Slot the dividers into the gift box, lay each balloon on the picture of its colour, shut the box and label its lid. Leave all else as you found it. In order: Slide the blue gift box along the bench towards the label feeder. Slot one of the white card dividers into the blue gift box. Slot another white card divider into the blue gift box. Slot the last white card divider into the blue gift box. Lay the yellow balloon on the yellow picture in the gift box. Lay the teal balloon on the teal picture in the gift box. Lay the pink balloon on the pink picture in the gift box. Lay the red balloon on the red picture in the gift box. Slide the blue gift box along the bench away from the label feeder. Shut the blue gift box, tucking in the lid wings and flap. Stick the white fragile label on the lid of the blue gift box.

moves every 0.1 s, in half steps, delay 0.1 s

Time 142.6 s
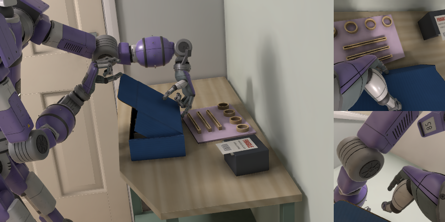C523 R445637679596500528500400500020t515522624i516571626m507544574r490540566e382664592 L492679683438552441437422498056t515501625i515405625m506456574r490460566e432628706

R494506499500500498500
R486514499499500494500
R474526501500500486500
R468532502501500482500
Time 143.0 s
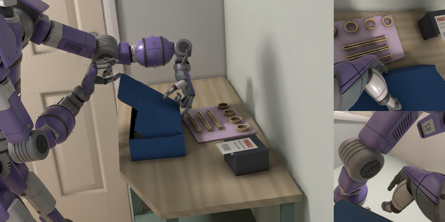C523 R443638679596497528497400500020t515522624i516571626m507544574r490540566e382664592 L492679683438552441437422498056t515501625i515405625m506456574r490460566e432628706

R474536501501498482500
R488532500501498486500e519494505
R506530501501500492500e532490507
R523526502
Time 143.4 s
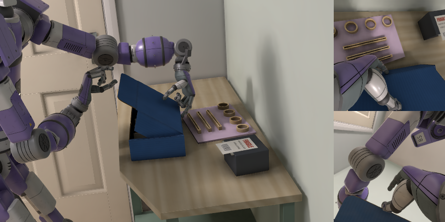C523 R439644680595486529486401500020t515522624i516571626m507544574r490540566e384663592 L492679683438552441437422498056t515501625i515405625m506456574r490460566e432628706

R533526500
R535524500500500500500
R533522500
R531522503
